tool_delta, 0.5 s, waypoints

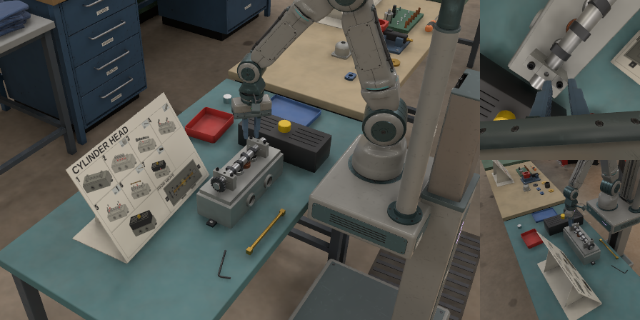R 32 985 1393, 0 100 0, -98 0 -20, 22. Camera 1144, 0 61 79, 100 0 0

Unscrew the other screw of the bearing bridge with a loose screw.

R500501501501500635500
